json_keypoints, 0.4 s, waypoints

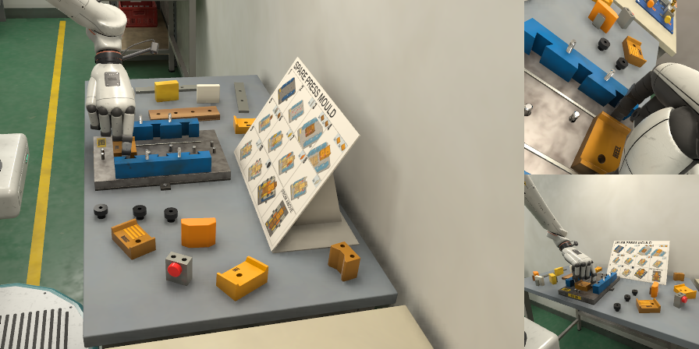R 431 3 58, -1 -2 -100, 1 -100 2, 53, tips 22 15 177, 21 116 178, 9 63 89, -14 60 80, -31 60 72. Base. Camera 409 -1281 750, 24 82 -52, 97 -25 6
{"arm": {"points": [431.5, 4.5, 177.8, 430.4, 39.0, 57.3, 431.1, -33.6, 58.4], "thumb": [21.6, 15.5, 176.6], "index": [21.3, 115.9, 178.0], "middle": [9.1, 62.9, 89.1], "ring": [-14.2, 59.8, 79.8], "little": [-31.2, 59.6, 72.2]}, "base": [0.0, 0.0, 0.000]}

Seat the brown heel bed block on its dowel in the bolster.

{"arm": {"points": [431.4, 4.6, 178.2, 430.4, 44.1, 57.6, 431.1, -38.6, 58.8], "thumb": [21.5, 7.6, 176.6], "index": [21.3, 123.3, 178.0], "middle": [9.1, 61.7, 97.1], "ring": [-14.2, 58.6, 84.7], "little": [-30.3, 56.2, 79.7]}, "base": [0.1, 0.1, 0.000]}
